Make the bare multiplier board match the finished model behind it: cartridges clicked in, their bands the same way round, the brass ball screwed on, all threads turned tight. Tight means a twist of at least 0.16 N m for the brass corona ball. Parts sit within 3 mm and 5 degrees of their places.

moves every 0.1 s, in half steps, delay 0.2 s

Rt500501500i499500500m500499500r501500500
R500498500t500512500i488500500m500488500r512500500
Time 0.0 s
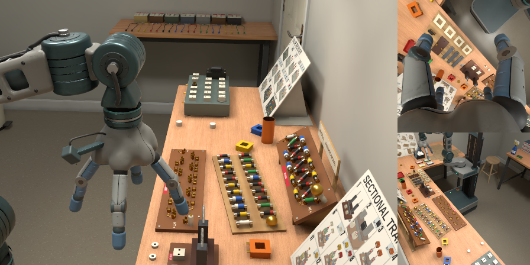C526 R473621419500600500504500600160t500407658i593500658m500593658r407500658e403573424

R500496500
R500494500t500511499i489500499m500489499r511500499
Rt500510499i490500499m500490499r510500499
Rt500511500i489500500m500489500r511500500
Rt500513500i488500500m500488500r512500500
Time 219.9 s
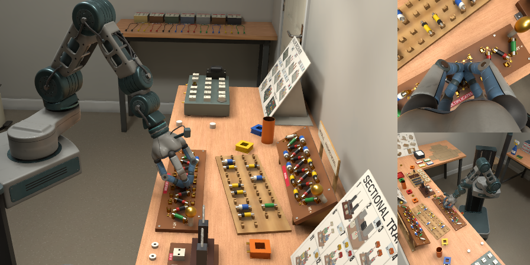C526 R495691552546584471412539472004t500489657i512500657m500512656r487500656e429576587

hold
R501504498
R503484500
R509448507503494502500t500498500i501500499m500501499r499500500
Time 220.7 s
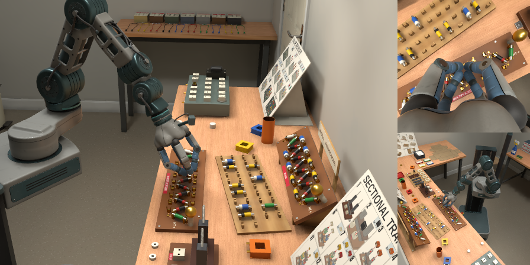C526 R498679555545587479413538468013t500484657i516500657m500516657r484500657e424571589

R595486608501450506500e554524512
R595508616488454499500e562536528
R590526612485458493500r499500500e561540536
R576552588488464493500
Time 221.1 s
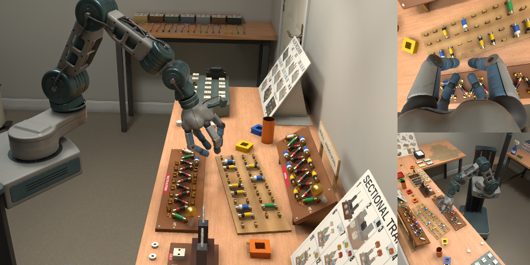C526 R518673577542591503426536443034t500474658i527500658m500526657r474500657e431572589

R556570562491474493500
R530564534494484495500
R510544513495492496500
R503522500498496496500
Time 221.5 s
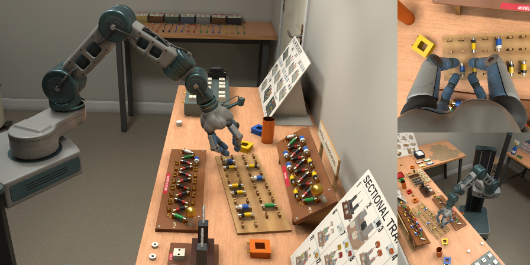C526 R532685594544590505442532425034t500473658i527500658m500526657r473500657e444582595

R500508500
hold
hold
R503514500
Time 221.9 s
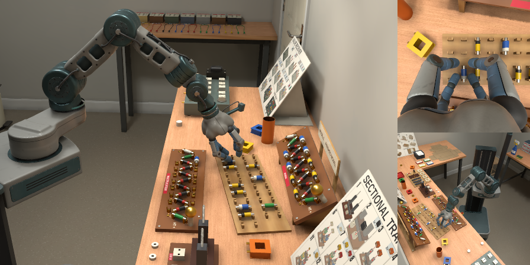C526 R533689595545589505445532423034t500473658i527500658m500527657r473500657e447585595

R506528499500498500500
R504532498
R500524500
R499514502
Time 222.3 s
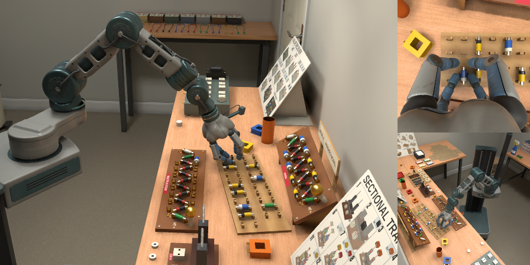C526 R534693595545589505446532423034t500473658i527500658m500527657r473500657e449587595

hold
Rm500502501
Rt500506500i495500500m500497501r503500501
hold
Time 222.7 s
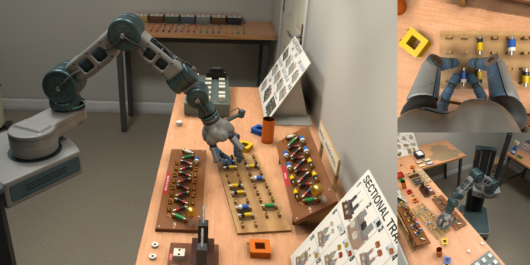C526 R533694595545589505446532422033t500473658i527500658m500525657r474500657e451588595

Rt500506500i495500500m500496501r503500501
Rt500505500i495500500m500501501r498500501
Rt500503499i497500499m500497499r503500499
Rt500509495i486500493m500486493r514500493
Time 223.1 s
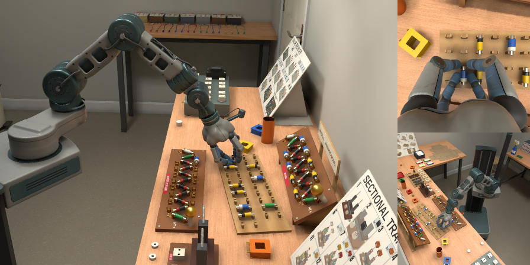C526 R534694595546589505446532422024t500480658i522500658m500522658r477500657e451588595

Rt500516490i475500485m500474485r526500485
Rt500520487i469500479m500466478r534500478
Ri477500484m500467478
Rt500513492
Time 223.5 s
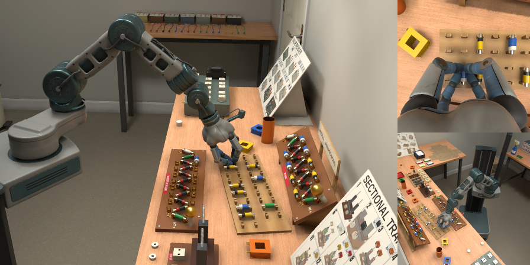C526 R534695595545589505446532422012t500489653i510500652m500520656r480500656e451588595

R500498500i480500486
R500490500
R500478500
R500468500
R500464500
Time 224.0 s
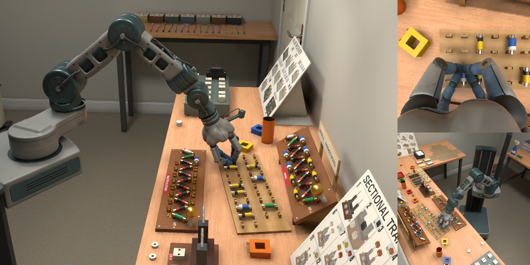C526 R533694595545589505446532422010t500490652i508500651m500519656r480500656e450588595

R500478500
R500492500
hold
hold
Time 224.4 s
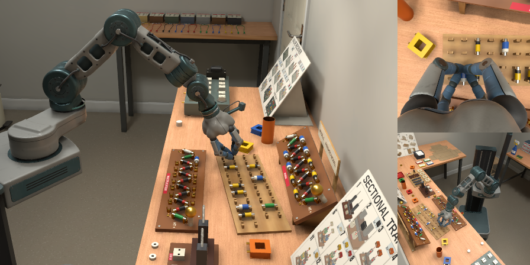C526 R533688595545589505446532422010t500490652i508500651m500519656r480500656e448585595

R498482499497494500500
R491462498494486501500
R464444494489468501500
R432436489482448501500
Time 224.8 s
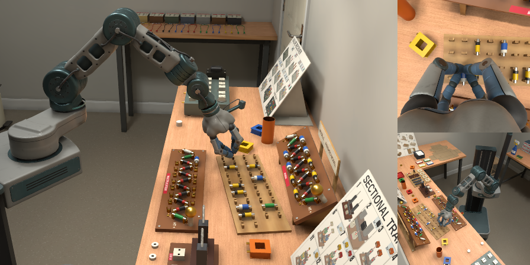C526 R533685595545589505448531420010t500490652i508500651m500519656r480500656e447584595

R409450487474434500500
R399474486470428499500
R399494486471426498500
R402504486476426499500
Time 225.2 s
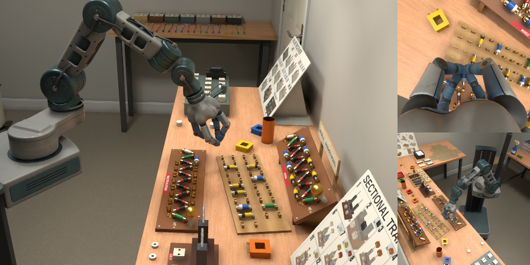C526 R521675593543590509477520405010t500490652i508500651m500519656r480500656e434575594

R406518484493424505500
R411532483513422516500e515508443
R431552481529428518500e559528416
R448564485534438514500e582550402
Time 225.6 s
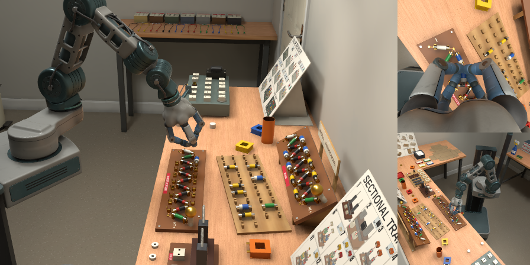C526 R497676590534592521538507408010t500490652i508500651m500519656r480500656e422569592

R469560491527456508500e573548420
R485548496515474504500e548534452
R494530501
R499514502
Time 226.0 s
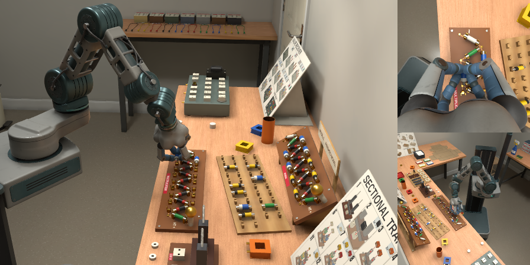C526 R487688588513587548569527432010t500490652i508500651m500519656r480500656e435577575

R500506500500500500500
hold
hold
hold
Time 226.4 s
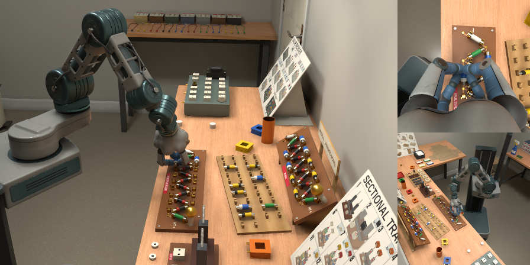C526 R486691589511586549570528435010t500490652i508500651m500519656r480500656e439580572

R500502500
R501504498
R501506498
R500508500
R500510500
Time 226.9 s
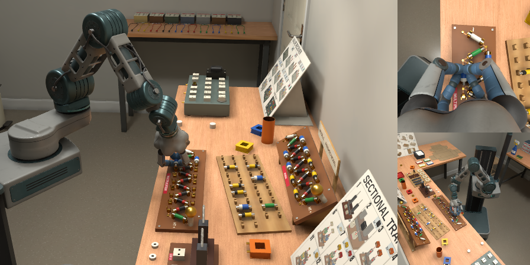C526 R487692588511586549570528435010t500490652i508500651m500519656r480500656e439580572

R500512500
hold
hold
R500504500t500510494i485500489m500475485r525500485
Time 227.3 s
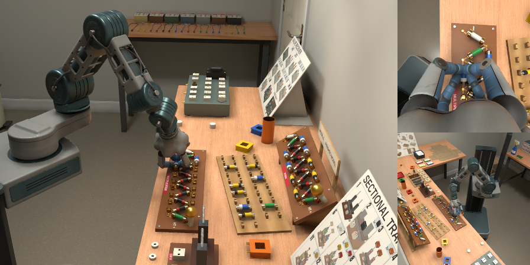C526 R487693588512586549571528435010t500490652i508500651m500519656r480500656e440581571

R500500500t500503498i495500497m500491496r509500496
R500498500t500499500i501500500m500501500r499500500
R500496500t500497500i503500500m500503500r497500500
R502482491496500512500t500495500i505500500m500504499r496500499
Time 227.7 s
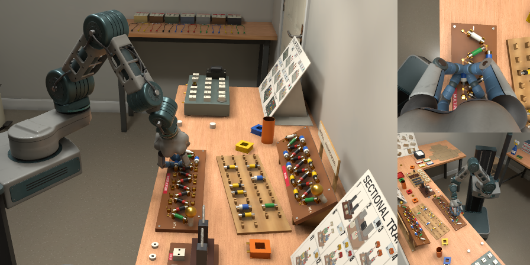C526 R487693588512586549570528435012t500489652i509500651m500520656r479500656e440581571

R504468482491498521500m500503499r497500499
R503474487492498517500t500498500i502500500
R501490496t500494503i507500503m500501501r500500501
Rt500492503i509500504m500501501r499500501
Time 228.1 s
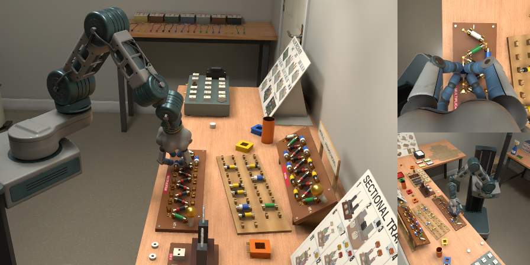C526 R487688586503589546568531434021t500484653i514500652m500524656r475500656e440579573

Rt500497504i505500505m500498501r502500501
Rt500506503i496500504m500490501r510500501
hold
Rt500504501i492500501m500489501r511500501
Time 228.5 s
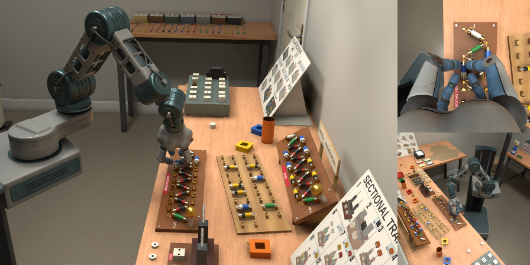C526 R487688586502589545568532434026t500479656i521500656m500524657r475500657e441579573

Rt500505500m500495500r505500500
Rt500502500i499500500
Rt500508496i490500495m500491495r509500495
Rt500501500i499500500m500498500r503500500
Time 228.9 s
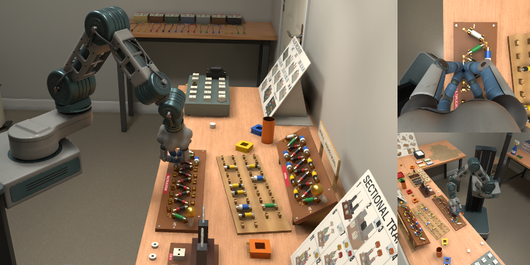C526 R487688586502589545568532434008t500486658i513500658m500514658r486500658e441579573

hold
R500506500r500500501
R500512500
R500514503t500501499
R500520503m500499499
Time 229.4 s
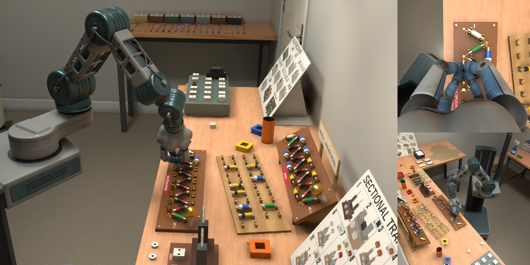C526 R487689586502589545568532434006t500487658i513500658m500513658r487500658e441579573

R502524504r501500499
R501524506m500498499r502500499
R502524504r502500500
hold
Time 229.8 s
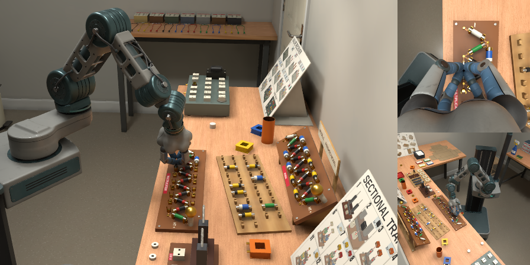C526 R487690586502589545568532434006t500488658i512500658m500513657r487500657e442580573

hold
R500506503m500497500r503500501
R503484502499502502500t500494500i506500500m500504500r496500501
R514446488492512497500t500486500i514500500m500515500r485500500
R530416468482526491500
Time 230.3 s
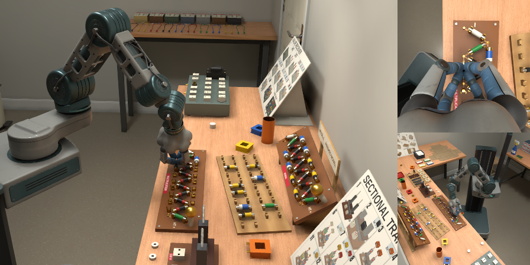C526 R487690586502589545568532434006t500488658i512500658m500513658r487500658e441580573

R549426444466546478500t500491500m500511500
R570452428456560468500m500504500r496500500
R581472414463570466500r499500500
R591484401481576470500
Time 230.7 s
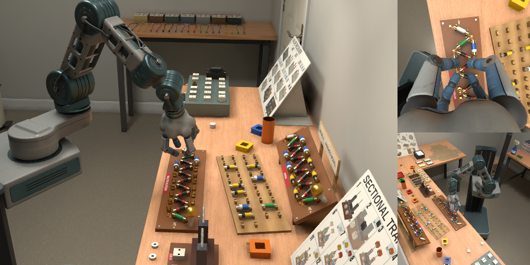C526 R494677579516594530555517418032t500474658i525500658m500526658r474500658e431572580

R602496390504580482500
R609504385525580494500
R610516380537576496500e597552413
R605530384539570495500e594560404
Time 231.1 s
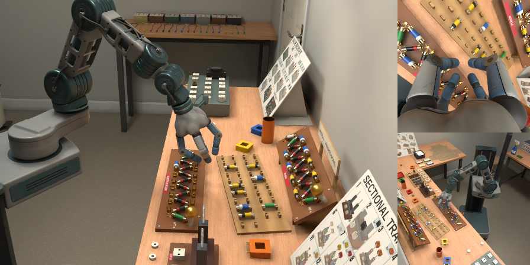C526 R513672559541591500506498400035t500473658i526500658m500527658r473500658e432572582

R588550401537558496500e586566405
R569568422529546495500
R542564454518530496500
R518548481510516497500
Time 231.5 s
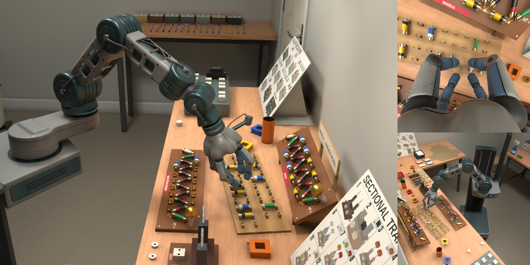C526 R535678535543590503457524413034t500473658i526500658m500527658r473500658e452584563

R505526497
R500510500
hold
hold
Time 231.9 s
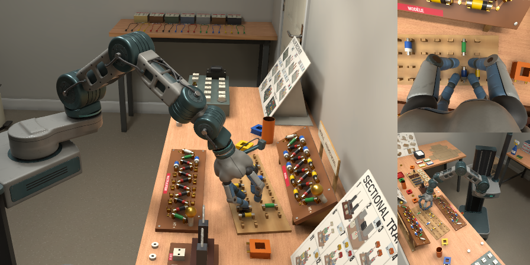C526 R541688529545589505445532423034t500473658i526500658m500527658r473500658e459592555

R498516499
R498528496
R497530498
R498524499
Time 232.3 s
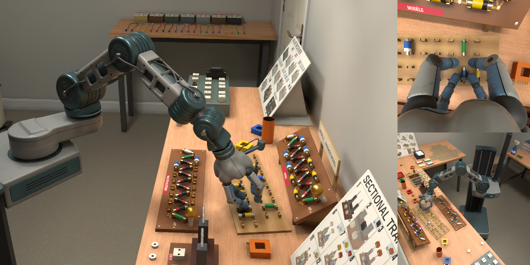C526 R540690529545589505445532423034t500473658i526500658m500527658r473500658e459592555

R498516499
R500506500i500500499
hold
Rt500505500i494500500m500496501r504500501
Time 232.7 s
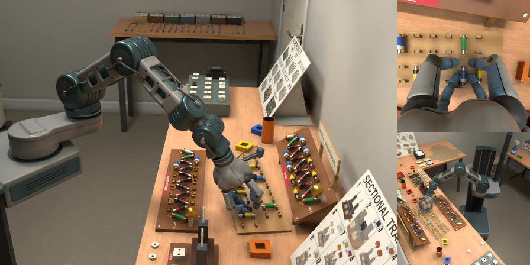C526 R540694528545589505445532423033t500473658i526500658m500525657r475500657e460594554

Ri495500500
Rt500505500i495500500m500496500r504500500
Rt500505500i495500500m500501500r499500500
Rt500503499i495500498m500495498r505500498
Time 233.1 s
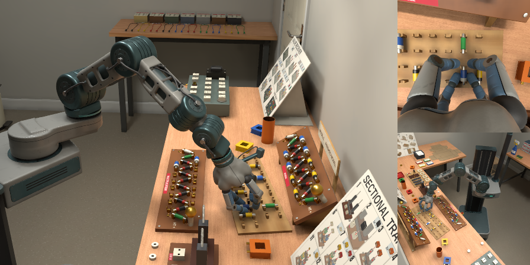C526 R540694528545589504445532423027t500477658i523500658m500523658r477500657e460594554

Rt500509495i485500492m500484492r516500492
Rt500516490i475500484m500472484r528500484
Rt500519487i471500479m500465477r535500477
Rt500513491i478500484
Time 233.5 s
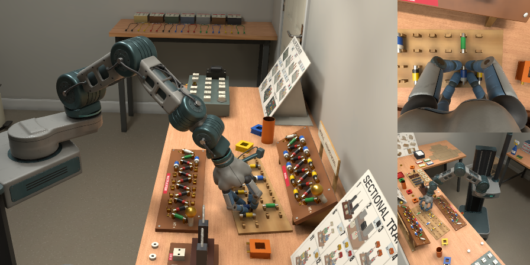C526 R540695528545589505445532423020t500482656i516500656m500521657r479500657e460595554

Rt500511493i481500486
R500500500i481500487m500467478
R500490500
R500478500
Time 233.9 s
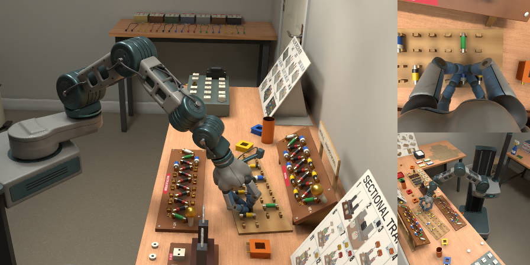C526 R540695528545589505445532423011t500490651i507500650m500519656r480500656e460595554

R500468500
R500466500
R500476500
hold
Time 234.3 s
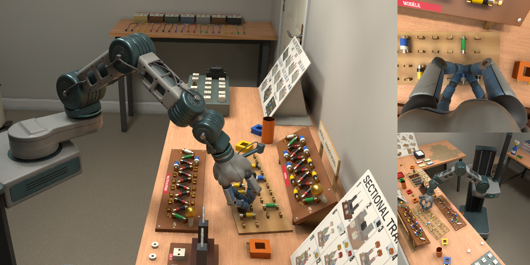C526 R540690528545589505445532423011t500489651i507500650m500519656r480500656e459593555

hold
hold
R500484500502498501500
R496464505500492503500
R480442525498476509500
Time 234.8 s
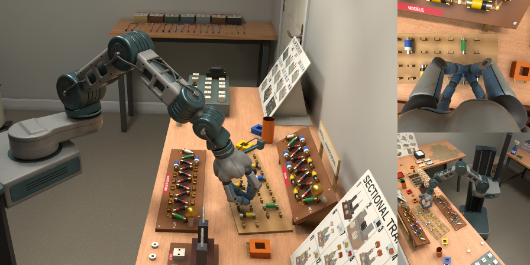C526 R540688529545589505445532423011t500489651i507500650m500519656r480500656e458591555

R459430555496456515500
R440440583498436519500
R427462603502422520500
R420484610508414516500
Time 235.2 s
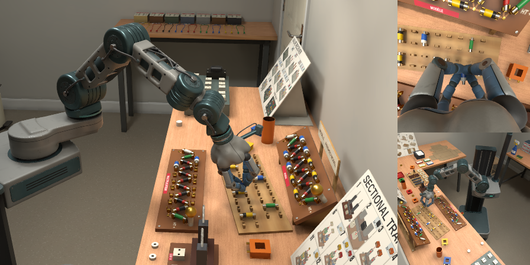C526 R536677534539592511457528414011t500489651i507500650m500519656r480500656e455585558

R419498609513410513500e500504510
R419518609520410510500
R421538606523414506500
R436562587524428501500
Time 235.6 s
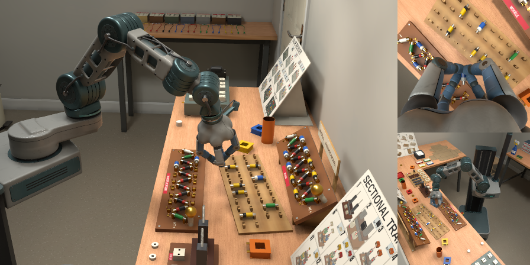C526 R519672557515594531511529405011t500489651i507500650m500519656r480500656e451581563

R452578564523444500500
R473570537517464501500
R490548515508482499500
R498528503503492500500
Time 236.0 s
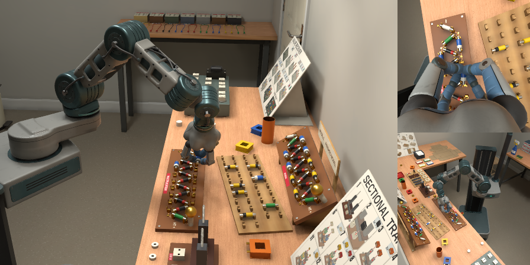C526 R505684576493588547556543429011t500489651i507500650m500519656r480500656e456587562

R498514499r534499478
R500506497r534499478
Rr534499478
Rm499468479r534499478
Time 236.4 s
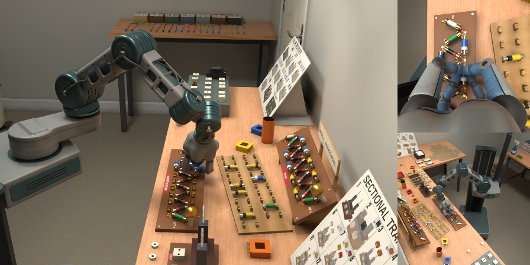C526 R503691578488586550562546436011t500489651i507500650m500519656r480500656e460592561

Rm499468479r534499478
Rm499468479r534499478
R500502500500502500500m499467479r534499478
R500506500500504500500m499467479r534499478
R500508500m499468479r534499478
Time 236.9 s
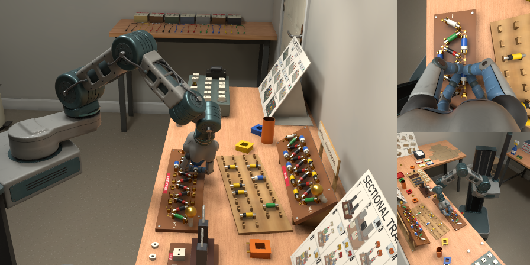C526 R503691578488586550562546436011t500489651i507500650m500519656r480500656e460592561

R500508500r534499478
R500510500m499468479r534499478
R500512500m499468479r534499478
Rm499468479r534499478
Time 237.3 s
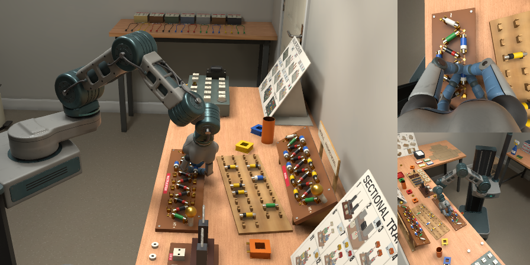C526 R503693578489586550561546435011t500489651i507500650m500519656r480500656e460593560

Rm499468479r534499478
Rm499468479r534499478
Rm499468479r534499478
Rt500508495i486500490m499475485r527499484
R502504501t500503499i495500497m500491496r510500496
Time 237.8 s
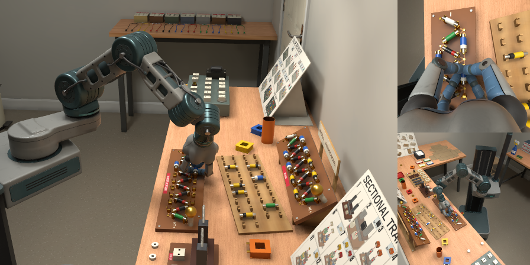C526 R503693578489586550561546435010t500489651i507500650m500519656r480500656e460593560

R502500501t500499500i501500500m500501500r499500500
Rt500497500i503500500m500503500r497500500
R500498500500500497500t500496499i504500500m500504499r496500499
R498490496497498490500t500498500i503500500
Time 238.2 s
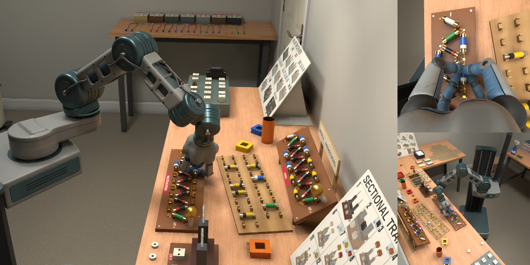C526 R503693578489586550561546435013t500488652i508500651m500520657r479500657e460593560

R496482492495498483500t500499500m500502500
R493478492492498481500r499500500
R495478493492496481500t500495503i507500503m500502501
R498486496494498488500t500492504i511500505m500502501r499500501
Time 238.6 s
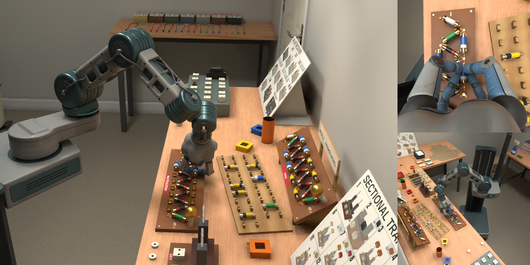C526 R503691577494587548564540434020t500485652i512500651m500524656r475500656e457590562

Rt500491504i512500505m500502501r498500501
Rt500493503i509500504
Rt500502502i500500502m500495500r505500500
Rt500509501i492500501m500488500r511500500
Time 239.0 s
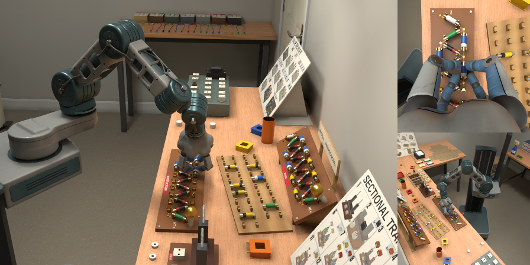C526 R503688576502589545568532434029t500478655i521500655m500526657r474500657e451586565

Rt500511500i490500501m500488500r511500500
Ri490500500m500490500r511500500
Rt500505500i496500500r505500500
Rt500503500i496500500r505500500
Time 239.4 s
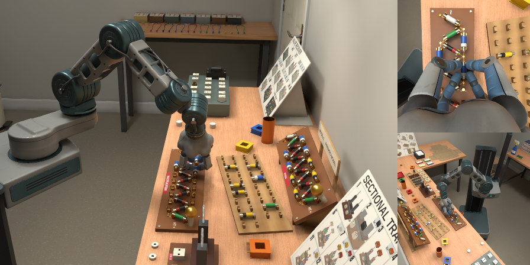C526 R503688576502589545568532434015t500483657i518500657m500517658r481500657e451586565

Rt500506498i492500496m500491496r508500496
Rt500501500i498500500m500499500r502500500
Rt500508496i488500494m500487494r512500494
R500504500t500499500i501500500m500501500r499500500
R500510500t500500501i500500501r500500501
